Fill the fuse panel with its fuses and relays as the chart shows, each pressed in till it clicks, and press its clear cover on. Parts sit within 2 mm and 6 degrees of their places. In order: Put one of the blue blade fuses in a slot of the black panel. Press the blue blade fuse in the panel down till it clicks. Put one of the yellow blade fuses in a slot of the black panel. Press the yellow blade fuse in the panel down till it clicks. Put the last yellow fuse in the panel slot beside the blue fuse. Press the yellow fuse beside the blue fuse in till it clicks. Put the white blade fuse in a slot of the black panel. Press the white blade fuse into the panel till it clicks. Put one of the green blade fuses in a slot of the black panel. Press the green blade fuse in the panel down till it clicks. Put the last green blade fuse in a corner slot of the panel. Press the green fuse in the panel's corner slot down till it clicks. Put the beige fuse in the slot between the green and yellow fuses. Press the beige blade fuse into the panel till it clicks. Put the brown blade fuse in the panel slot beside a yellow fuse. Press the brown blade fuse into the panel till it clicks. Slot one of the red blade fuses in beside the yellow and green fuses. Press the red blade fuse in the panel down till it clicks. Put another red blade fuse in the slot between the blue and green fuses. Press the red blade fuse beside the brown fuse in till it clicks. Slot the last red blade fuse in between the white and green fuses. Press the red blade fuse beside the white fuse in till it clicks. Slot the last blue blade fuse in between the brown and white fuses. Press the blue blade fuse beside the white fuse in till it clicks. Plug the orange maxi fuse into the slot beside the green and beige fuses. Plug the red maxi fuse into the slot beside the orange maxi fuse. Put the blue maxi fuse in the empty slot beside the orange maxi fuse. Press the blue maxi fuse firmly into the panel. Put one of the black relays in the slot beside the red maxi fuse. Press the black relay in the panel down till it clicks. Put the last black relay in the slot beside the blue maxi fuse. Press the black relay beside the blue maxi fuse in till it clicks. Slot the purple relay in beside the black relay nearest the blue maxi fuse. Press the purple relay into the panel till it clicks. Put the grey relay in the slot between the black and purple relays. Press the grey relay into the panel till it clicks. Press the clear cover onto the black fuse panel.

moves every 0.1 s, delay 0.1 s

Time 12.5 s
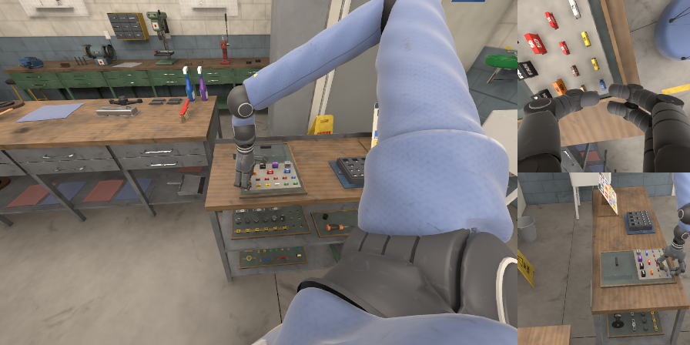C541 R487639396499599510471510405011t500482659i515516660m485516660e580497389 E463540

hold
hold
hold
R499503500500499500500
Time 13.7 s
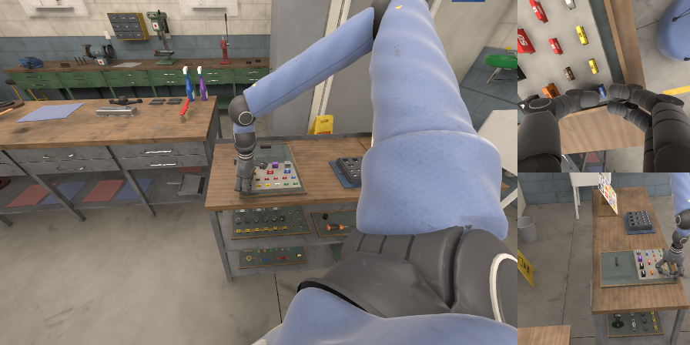C541 R487645396499599510472510405011t500482659i515516660m485516660e578500391 E463540

Rt500504500i500496500m500496500
Rt500505500i500495500m500495500
Rt500505500
Rt500504500i500495500m500495500
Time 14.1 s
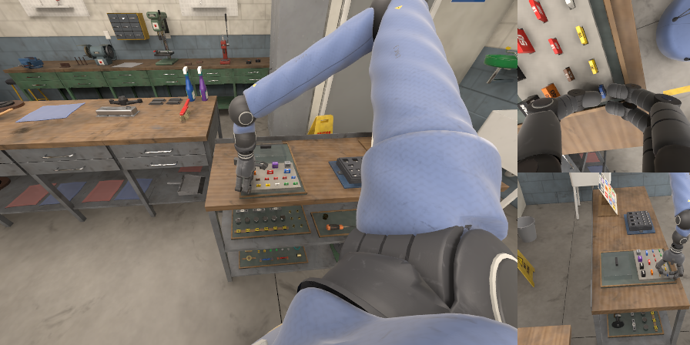C541 R487645396499599510472510405004t500486659i515513660m485513660e578500391 E463540

Rt500504500i500495500m500495500
Rt500504500i500495500m500495500
Rt500500499i500500499m500500499
Rt500501498i500499498m500500499
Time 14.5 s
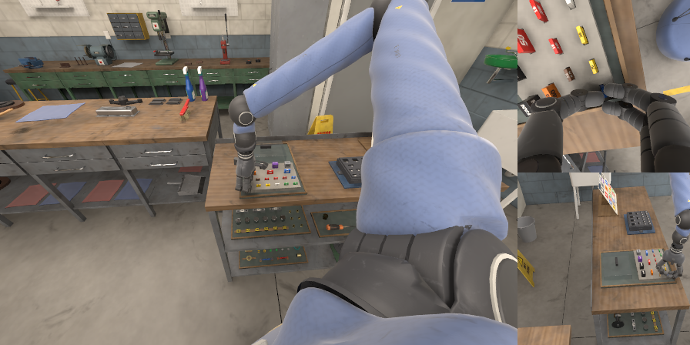C541 R487645396499599510472510405000t500489660i515509661m485508660e578500391 E463540

Rt500502497
Rt500503498i500498499m500498499
hold
R500497498i500497499
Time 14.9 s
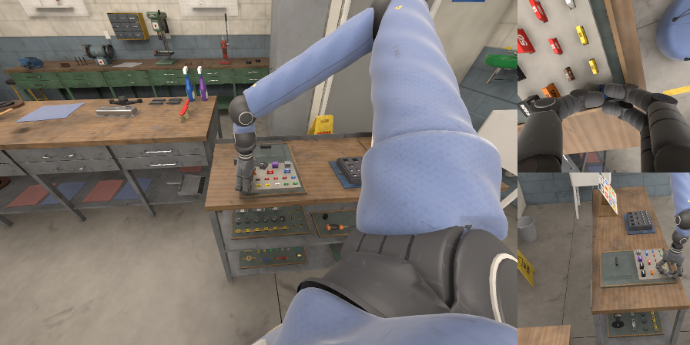C541 R487645396499599510472510405000t500489658i515510660m485507659e578500391 E463540

R500491497
R500484497
R500473497
R502466498t500502499i500498499m500501500
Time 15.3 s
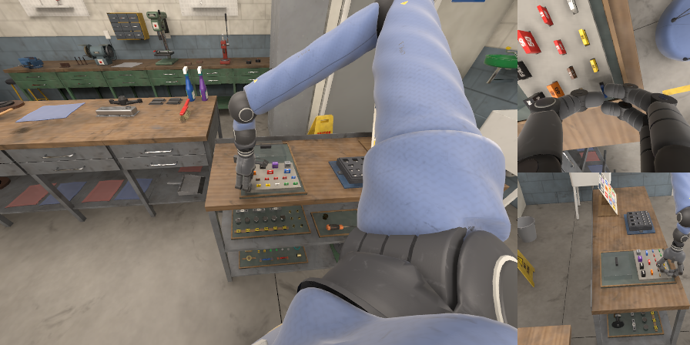C541 R487639395499599511472510405000t500489658i515510660m485507658e580497388 E463540

R512468501m500501501e524494488
R524477504499500499500e535504489
R537487506i500497499
R546495508498500500500m500499500
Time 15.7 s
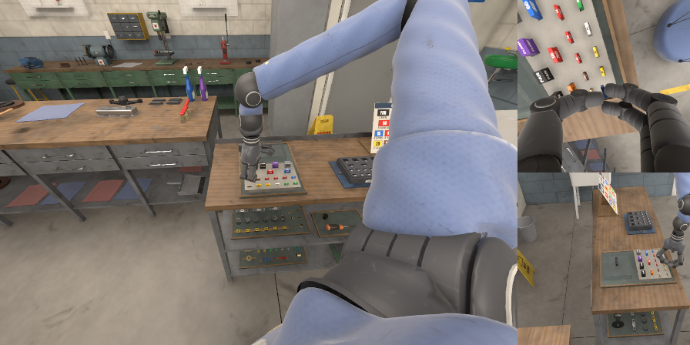C541 R497629398499600510472509404000t500489658i515510660m485508659e595496383 E463540

R550499508498501499500t500503499
R552499509499501499500m500499499
R552498509499500499500i500496498e556535479
R553498509498500499500t500503498e554541478
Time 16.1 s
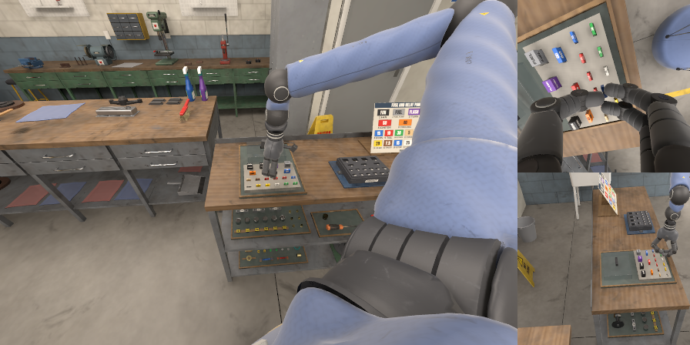C541 R519629402498600507471506404000t500489659i515510660m485506659e620508374 E463540

R552498509498501498500m500499500e549544479
R550498509499501498500
R538499506
R525499503e517523489
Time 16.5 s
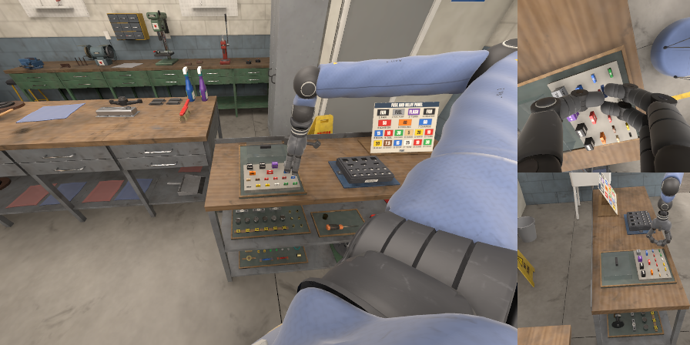C541 R539629406498600504471503404000t500489659i515510660m485506659e639529365 E463540

R518498503500501498500e508505492
R517497503e507498491
R517498502499500499500t500501499i500497499m500501501e509499490
R518499501e510501489
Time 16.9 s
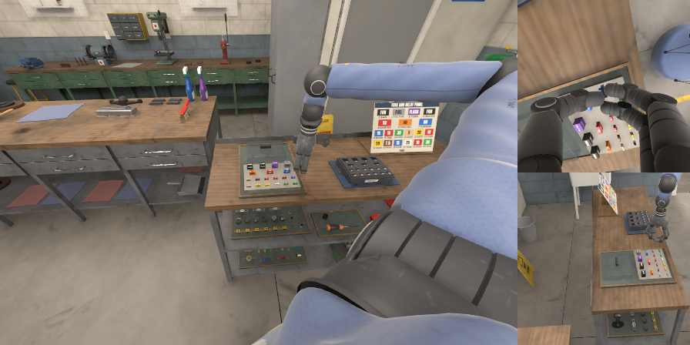C541 R547629408499600503471503404000t500489659i515510660m485506659e644530361 E463540

R518499502e510501489
R518498503500500499500e508497490
R518498502e506489489
R518498501e505481487
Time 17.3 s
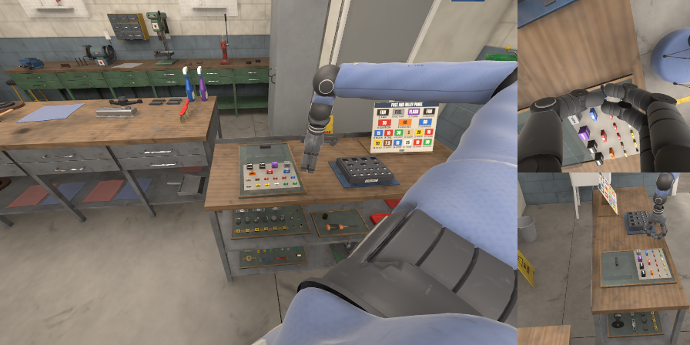C541 R554629409500600502471502404000t500489659i515509660m485506659e648527356 E463540

R518498502500501500500e504476486
R520498502499501500500e502472486
R531498505e504471481
R544497508499500500500
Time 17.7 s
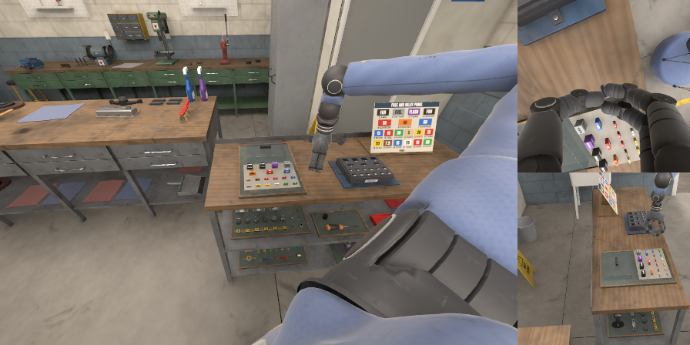C541 R562629411500600501470501405000t500489659i515509660m485506659e649519352 E463540

R551497508498500500500
R553497508
R553498509499500499500
R552498508498501499500
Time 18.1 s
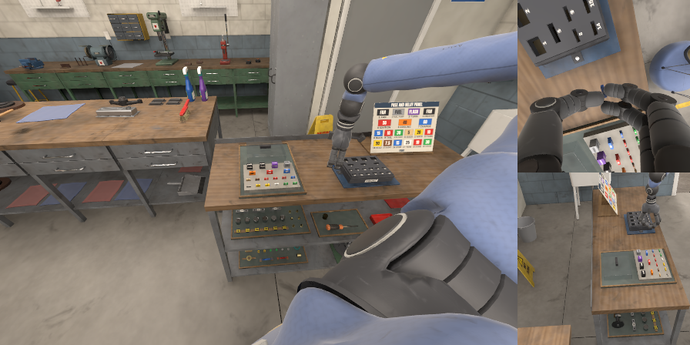C541 R587629416500600498470498405000t500489659i515509660m485506659e653504339 E463540

R545499507
R538499506499500499500
R525504503
R513508501
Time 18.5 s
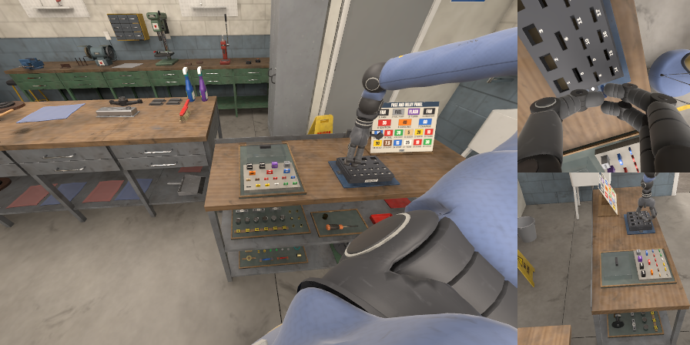C541 R604630419500600496470496405000t500489659i515509660m485506659e653500335 E463540

R504506500
R501502499
hold
hold
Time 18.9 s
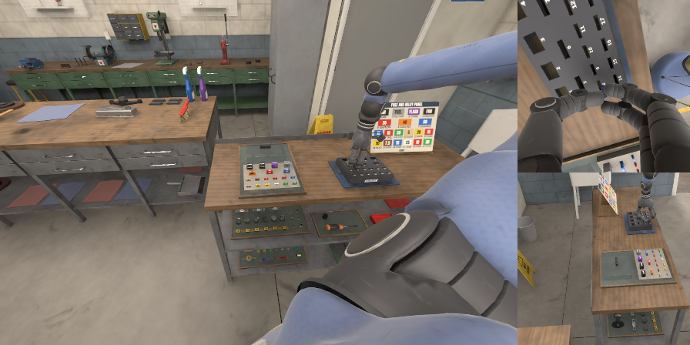C541 R605632420501600496470496405000t500489659i515509660m485506659e653501335 E463540

hold
hold
R500502501
R500505503
R499506503
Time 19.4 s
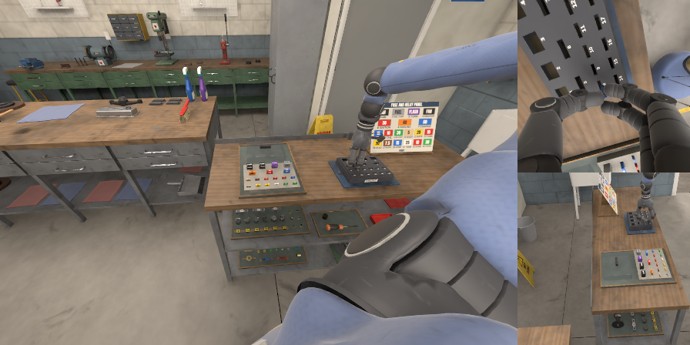C541 R605634421501600496470496405000t500489659i515509660m485506659e653502336 E463540

R499505502
R499503500
hold
hold
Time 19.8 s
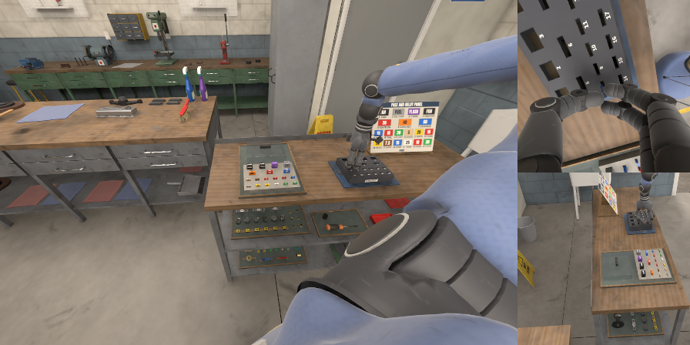C541 R605636421501600496470496405000t500489659i515509660m485506659e653504337 E463540

hold
R500498499t500502499i500496498
Rt500503498m500499499
hold
hold
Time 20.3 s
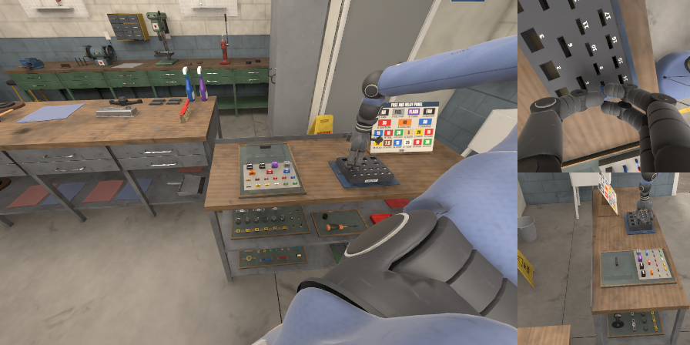C541 R605636422501600496470496405000t500489659i515509660m485506659e653504337 E463540

R500499498500499499500
R500500498501498498500
R500501499
R500501499
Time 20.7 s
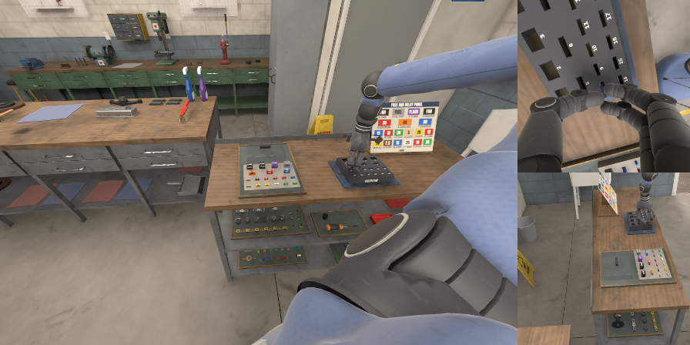C541 R605636421502600497471498404000t500489659i515509660m485506659e653504338 E463540

R500502499
R500502498
R500501498
R500500499
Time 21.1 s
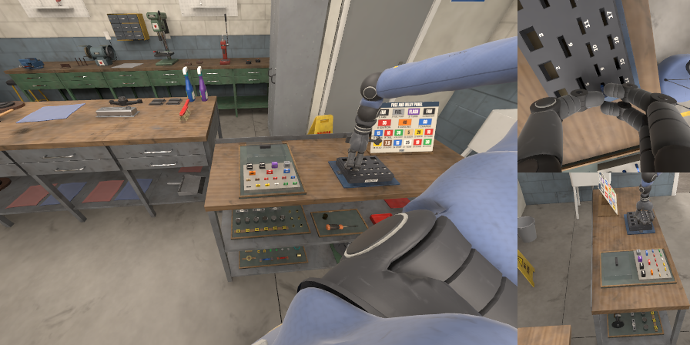C541 R605638421502600497471498404000t500489659i515509660m485506659e653504338 E463540

hold
hold
Rt500503499
Rt500501500i500499500
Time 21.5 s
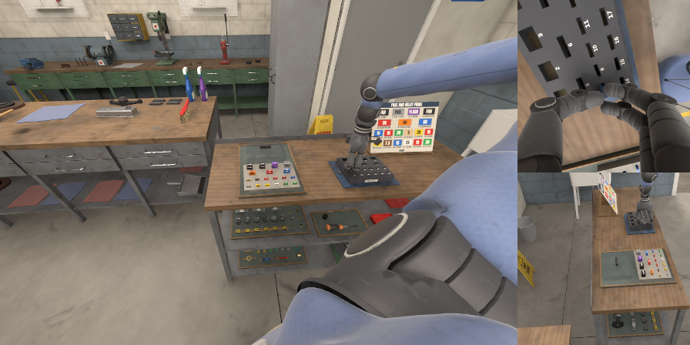C541 R605638422503600497471498404000t500489659i515509660m485506659e653504338 E463540

Rt500499500i500501500m500501500
Rt500497500i500502500m500503500
Rt500496500i500504500m500504500
Rt500495500i500505500m500505500
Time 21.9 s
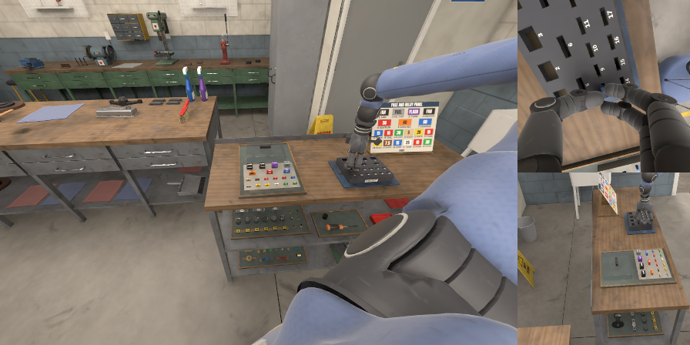C541 R605638422503600497471498404000t500487659i515510660m485507659e653504338 E463540

Rt500495500i500506500m500508501
Ri500504500
Rm500505501
hold
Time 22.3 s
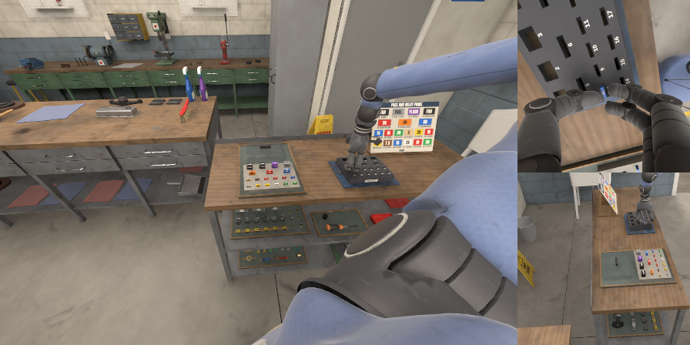C541 R605638422503600497471498404011t500482659i515516660m485515659e653504338 E463540

hold
hold
R500493498
R500488498
R500489497498499500500
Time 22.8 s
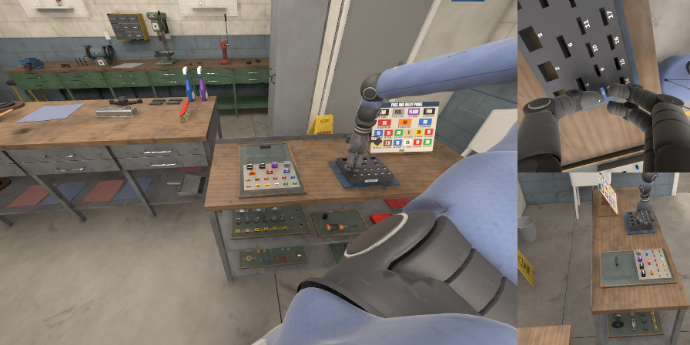C541 R605636421503600497471498404012t500482659i515516660m485516660e653503337 E463540

R499493494497499501500
R500496489497500501500
R501497485497500501500
R501500489
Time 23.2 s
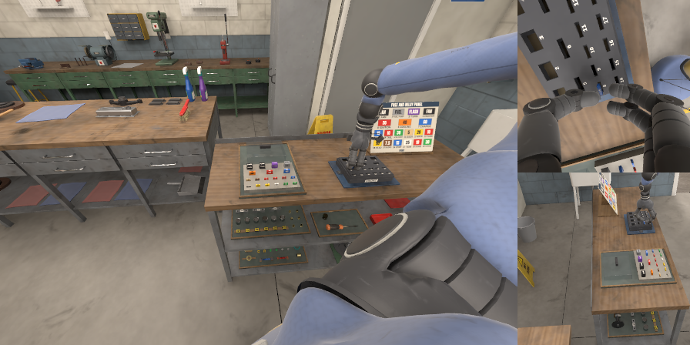C541 R605634419502600494472494404012t500482659i515516660m485516660e653502337 E463540

R500502495
R500503499
R500504500
R500503500
